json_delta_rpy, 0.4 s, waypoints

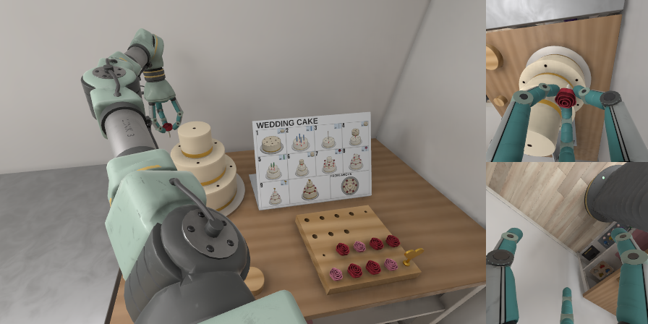R 386 -350 358, 0 0 -100, 0 100 0, 142, tips 0 -82 147, 71 41 147, -71 41 147. L 49 814 243, 3 -11 -99, -24 96 -11, 26, tips 0 19 147, 19 -11 146, -18 -11 146. Base. Head 70 37. Camera 52 84 611, 27 75 -60, 94 -34 0

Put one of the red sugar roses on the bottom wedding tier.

{"right": {"position": {"x": -0.4, "y": -0.4, "z": 0.0}}, "left": {"position": {"x": 31.3, "y": 12.1, "z": -80.1}, "rotation": {"roll": 0.4, "pitch": -0.2, "yaw": 4.9}, "grip": 0.08, "thumb": {"thumb_x": 0.0, "thumb_y": -9.6, "thumb_z": -4.1}, "index": {"index_x": -10.2, "index_y": 8.6, "index_z": -5.0}, "middle": {"middle_x": 9.1, "middle_y": 6.2, "middle_z": -4.6}}, "base": {"forward": 0.2, "left": 0.1, "turn_left": 0.0}, "head": {"pan": -0.1, "tilt": 0.0}}
